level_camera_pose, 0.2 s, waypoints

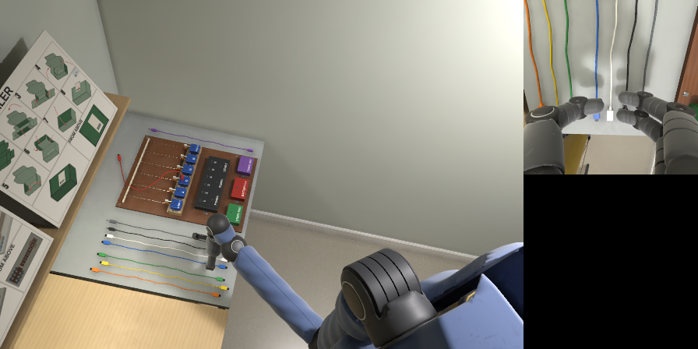R 2 1521 615, -2 100 0, 20 0 98, 19, tips 0 -22 159, 15 20 160, -15 20 160. Base. Camera 1557, 10 83 55, 99 -12 0
R500880404498600500520500598019t500500500i500500500m500500500 B500500500

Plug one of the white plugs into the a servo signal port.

R500883404500600500518500598020
